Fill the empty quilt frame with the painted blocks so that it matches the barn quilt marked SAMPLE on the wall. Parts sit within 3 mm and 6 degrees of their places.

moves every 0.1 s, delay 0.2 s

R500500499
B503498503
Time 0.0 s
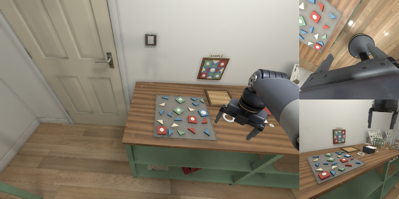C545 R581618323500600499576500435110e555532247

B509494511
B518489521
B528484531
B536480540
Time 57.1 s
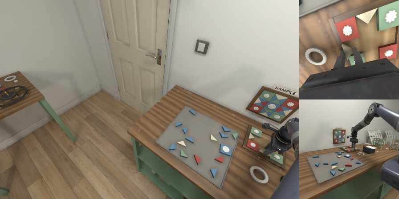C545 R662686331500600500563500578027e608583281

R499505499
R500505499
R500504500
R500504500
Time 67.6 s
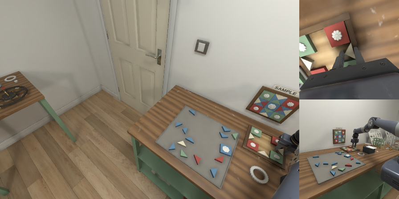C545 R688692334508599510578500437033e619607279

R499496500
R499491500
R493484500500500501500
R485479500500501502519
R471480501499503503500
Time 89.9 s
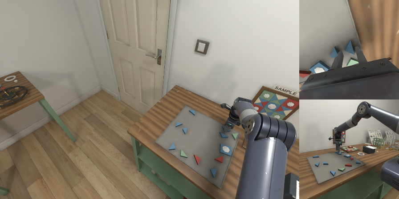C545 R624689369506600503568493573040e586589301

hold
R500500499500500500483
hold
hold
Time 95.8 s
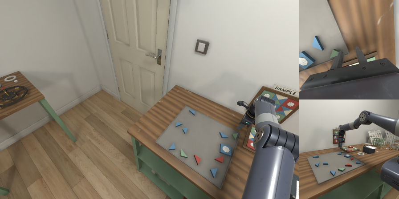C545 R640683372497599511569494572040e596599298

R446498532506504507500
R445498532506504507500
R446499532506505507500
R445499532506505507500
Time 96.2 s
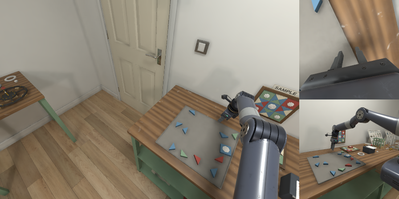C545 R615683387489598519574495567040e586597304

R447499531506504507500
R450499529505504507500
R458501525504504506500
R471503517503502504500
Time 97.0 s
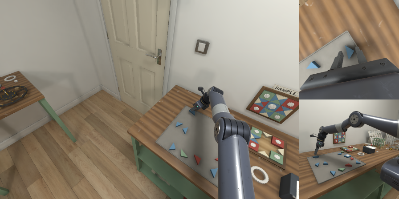C545 R579684409477592533582500557040e571605312

hold
hold
R501499498
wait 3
R501503499
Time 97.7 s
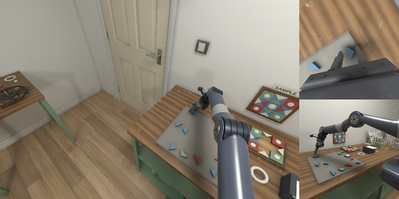C545 R578684410477591533582500557040e571605312

R502508499
R503512499500501500500
R502512499
R501510499
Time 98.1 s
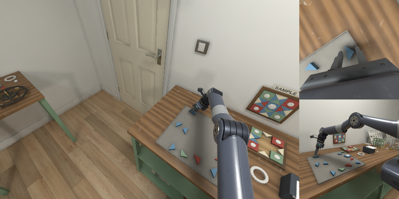C545 R579687410477591533582500557040e571607312

R500506499
hold
R500499499501500501483
hold
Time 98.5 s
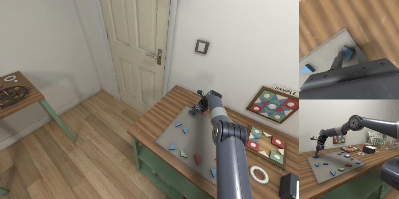C545 R579691410477591533582500557040e571611312

R500499498500500500500
hold
R500498499
R500494499500500500495
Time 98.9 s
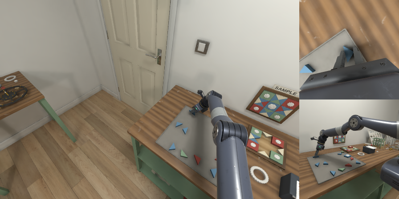C545 R579691410477591534583500557027e572610312

R501488498
R504480496500501500500
R510477493499504500500
R525482486498509499500
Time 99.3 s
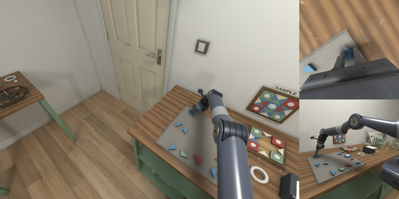C545 R580688410477591534583500556027e572609312

R541492478497514499500
R551498473497518500500
R556499470496520499500
R557499469497521499500
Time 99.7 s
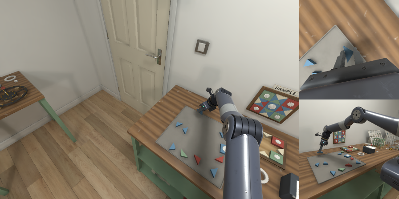C545 R593682403483592534591501542027e575598309

R558499469498521499500
R560499469498522499500
R559499469498521498500
R558499469500521498500
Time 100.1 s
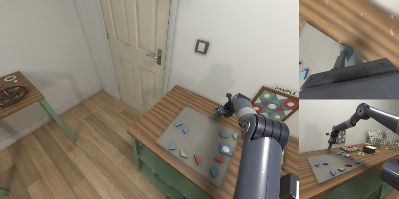C545 R618682390494594534599502512027e585591302

R558499470501521498500
R558499469501521499500
R558499470501521499500
R558499469502522499500
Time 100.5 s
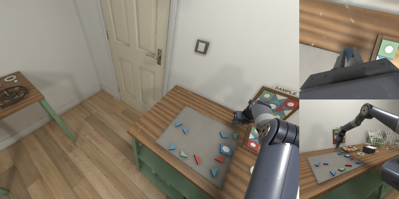C545 R643682377507594533598499480027e595588296

R557499469503521498500
R552500472504519498500
R546503476503516498500
R532504483502511499500
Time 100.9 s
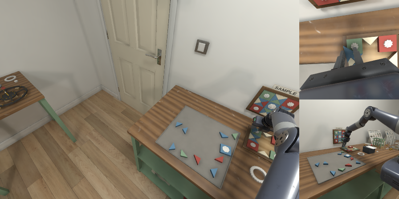C545 R668682364519593532587499450027e604590289

R516504491502506499500
R506502496501503499500
hold
hold
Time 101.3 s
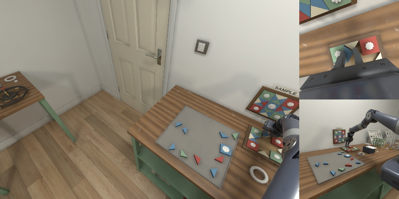C545 R680684358525591532578500438027e610594286

hold
hold
hold
R498499500
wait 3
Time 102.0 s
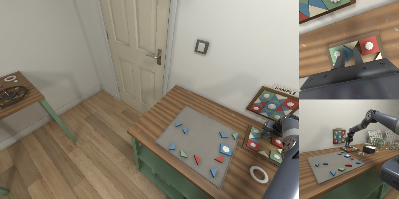C545 R680685358525591532578500438027e610594286

R500500499
R500502500
R500504500
R500505500500499501500
R500505499
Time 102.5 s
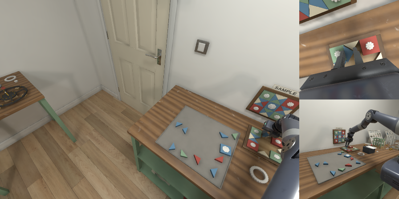C545 R680685358525591532578500438027e610595286

R500504499501500500500
R500504499
R500503499
R500503500
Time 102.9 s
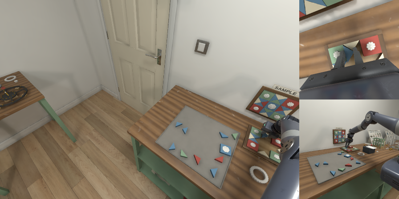C545 R680688358525591532579501438027e610597286

R500502501
R501502503
R501501503
hold
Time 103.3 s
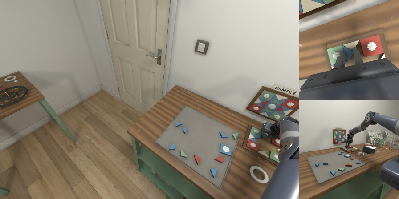C545 R680689359525591532579501438027e611598286

R500499500500500500510
R500499500500500500506
hold
hold
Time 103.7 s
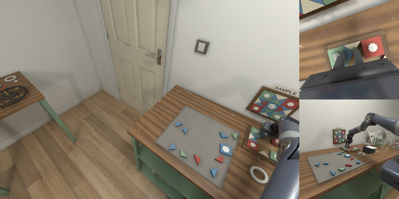C545 R681690360524591532579501438032e611600287

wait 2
R500495499
R498489499
R491484500500501500500
R482482502499502501507
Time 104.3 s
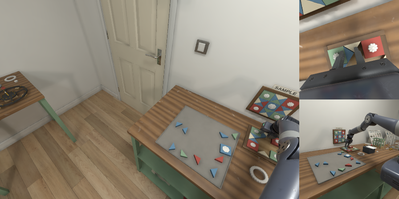C545 R681689360524591532579501438033e611600287

R467486505499503502500
R453495507498504503500
R443499509498505504500
R440500510498506504500
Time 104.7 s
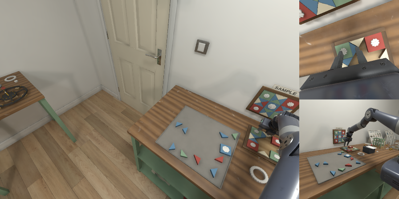C545 R673683361524592531577501436040e606591288

R440499509498506504500
R440500509497506504500
R440500509497506504500
R440500509497506504500
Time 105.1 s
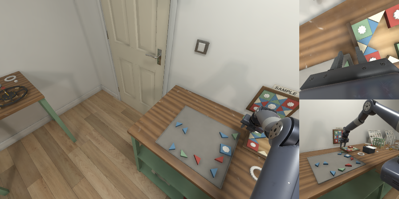C545 R647683365521594526571503430040e594580292

R440499509498506504500
R440499509498506504500
R440500509497506504500
R440499509497506504500
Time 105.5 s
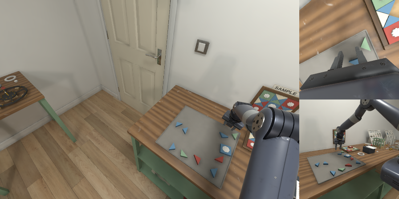C545 R621683370519596520564504423040e581575296

R441499509497506503500
R440499509498506503500
R439500509498506503500
R441499508497506504500
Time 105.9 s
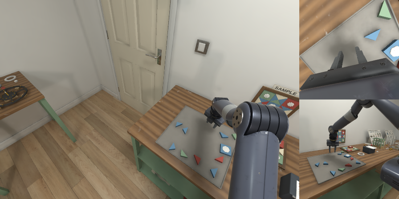C545 R595683374516598514556503417040e568574301

R441499508497506504500
R441499509497506503500
R446501508498505502500
R454503506498504502500
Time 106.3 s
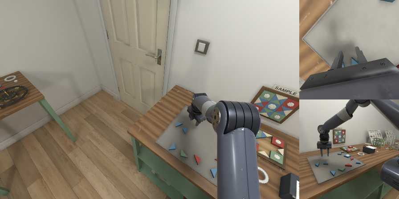C545 R569683379512599509548502412040e555576304

R470503504499503502500
R484503502
R494501500500501501500
hold
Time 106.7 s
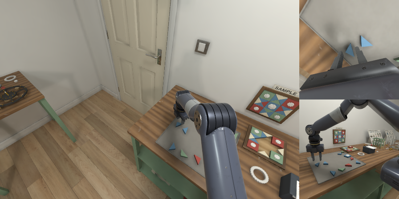C545 R549684382510599505542500409040e546580307

hold
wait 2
R501499498
R502499498
hold
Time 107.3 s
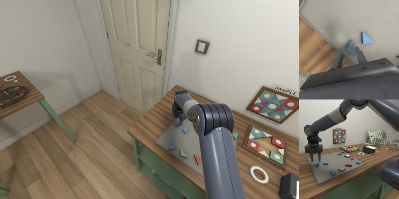C545 R548685382509599505541500409040e545581307

hold
R500499499
hold
R500501499
R501506499500499498500
R501510499
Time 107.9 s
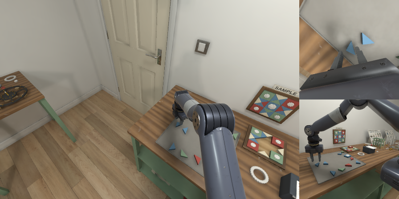C545 R548685382509599505541500409040e545581307

R500512499501500499500
R501511499
R501508499
R500503499
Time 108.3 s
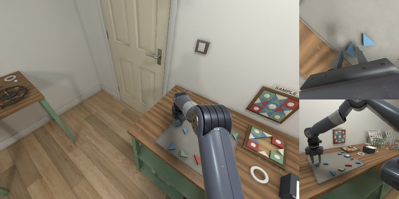C545 R548689382511599505542500409040e544583308

R500500499
R500499499500500500483
hold
hold
